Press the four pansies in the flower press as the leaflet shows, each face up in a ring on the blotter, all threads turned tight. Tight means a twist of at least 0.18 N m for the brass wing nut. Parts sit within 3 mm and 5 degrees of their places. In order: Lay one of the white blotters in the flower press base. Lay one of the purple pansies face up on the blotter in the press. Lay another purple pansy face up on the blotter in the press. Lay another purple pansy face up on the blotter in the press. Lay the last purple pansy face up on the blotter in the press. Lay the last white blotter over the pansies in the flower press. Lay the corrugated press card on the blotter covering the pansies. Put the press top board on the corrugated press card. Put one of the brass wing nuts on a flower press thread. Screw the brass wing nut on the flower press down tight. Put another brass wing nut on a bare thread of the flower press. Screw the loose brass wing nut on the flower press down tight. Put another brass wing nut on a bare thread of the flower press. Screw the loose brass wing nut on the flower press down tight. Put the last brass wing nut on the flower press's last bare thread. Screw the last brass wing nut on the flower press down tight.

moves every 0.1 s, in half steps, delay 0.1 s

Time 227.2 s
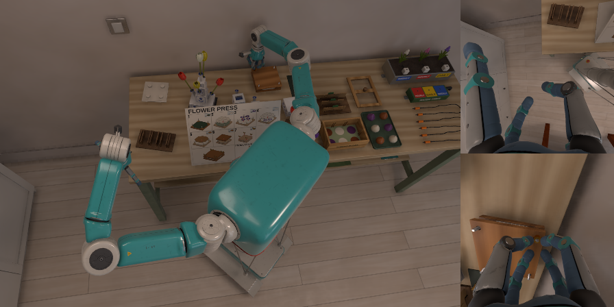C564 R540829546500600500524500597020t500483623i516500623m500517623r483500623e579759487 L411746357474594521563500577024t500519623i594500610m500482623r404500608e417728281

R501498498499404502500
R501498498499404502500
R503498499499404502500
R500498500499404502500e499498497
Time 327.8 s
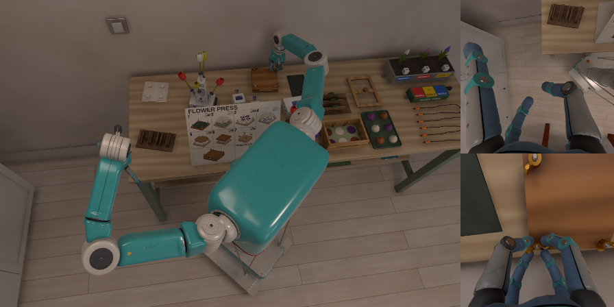C564 R568834548500600500445500584019t500484623i517500623m500516623r483500623e597758485 L412746357474594521563500577024t500519623i594500610m500482623r404500608e417728282

R501498498501616498500
R501498498501614498500r502500500
R501496498501614498500
R501496498500616500500e497494501
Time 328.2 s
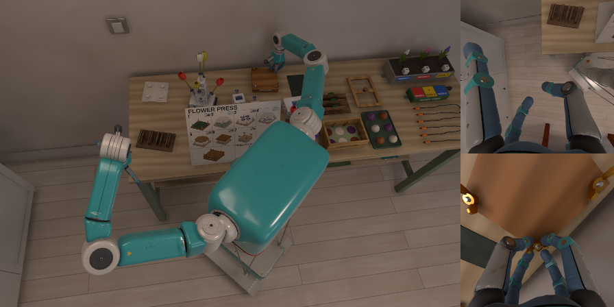C564 R568834548501600500518500598019t500484623i517500623m500516623r483500623e597758485 L412746357474594521563500577024t500519623i594500610m500482623r404500608e417728282

R501494498500606500500
R500480500
R500466500500498500500
R501470498502444501500
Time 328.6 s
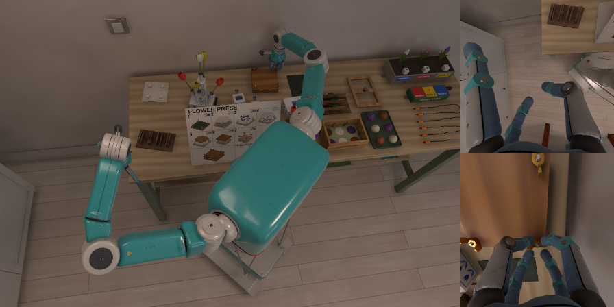C564 R568832548500600500567500574019t500484623i517500623m500516623r483500624e597756485 L411746357474594521563500577024t500519623i594500610m500482623r404500608e417728281

R501488498502406501500r500500499
R503498499499390502500r499500500
R502498501499388502500e497500501 Le501500498
R501498498500388500500
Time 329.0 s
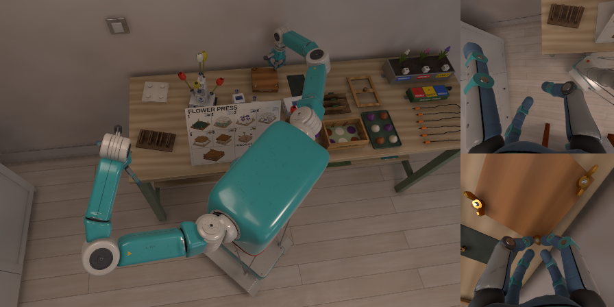C564 R568830548500600500505500600019t500484623i517500623m500516623r484500623e598755485 L412746357474594521563500577024t500519623i594500610m500482623r404500608e417728281

R501496498500388500500
R503498499499388502500
R502498501499390502500
R500498500499388502500
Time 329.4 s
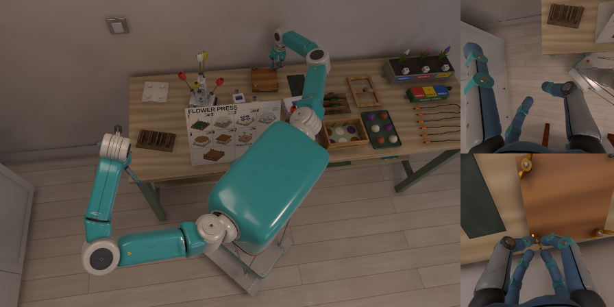C564 R568830548499600500429499570019t500484623i517500623m500516623r484500623e599755485 L412746357474594521563500578024t500519623i594500610m500482623r404500608e418728281

R501496498499388502500e496496502
R501498498500388500500
R500496500500388500500
R501500498499388502500
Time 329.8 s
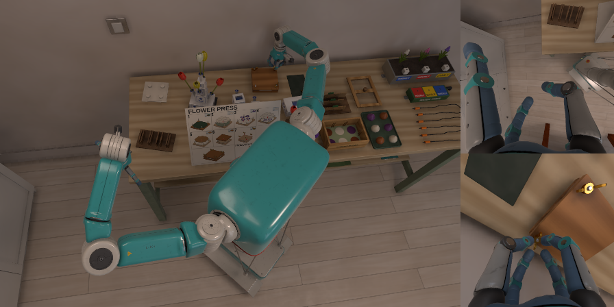C564 R568829548500600500400500493019t500484623i517500623m500516623r484500623e598755485 L411746357474594521563500577024t500519623i594500610m500482623r404500608e418727281

R501500498499388502500
R501506498499388502500
R501512498499396502500
R500508500500434500500
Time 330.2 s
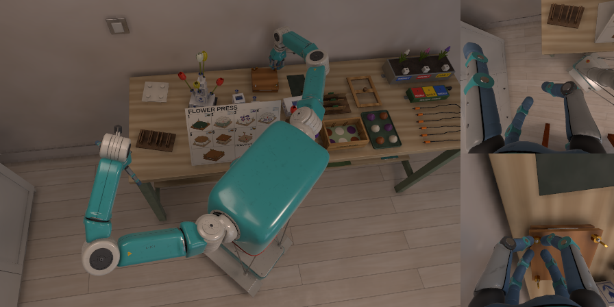C564 R568831547500600499445499416019t500484623i517500623m500516623r484500623e598758485 L411746357474594521563500577024t500519623i594500610m500482623r404500608e418727281

hold
hold
hold
R503508499502548501500
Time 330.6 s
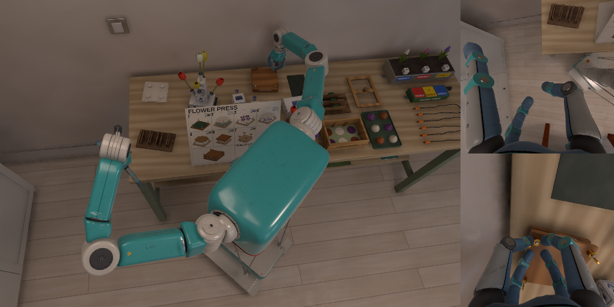C564 R568832548500600499454500411019t500484623i517500623m500516623r484500623e598759485 L411746357474594521563500578024t500519623i594500610m500482623r404500608e418727281

R503516499502596501500e496500502
R501512498500614500500
R500502500501616498500
R501500498501616498500
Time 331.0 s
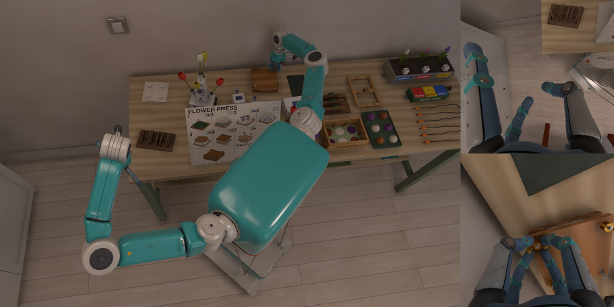C564 R568834548499600500409499459019t500484623i517500623m500516623r483500623e598759485 L411746357474594521563500578024t500519623i594500610m500482623r404500608e418727281

R501498498501614498500
R500498500500614500500
R500498500500616500500
R501498498501616498500e496492502
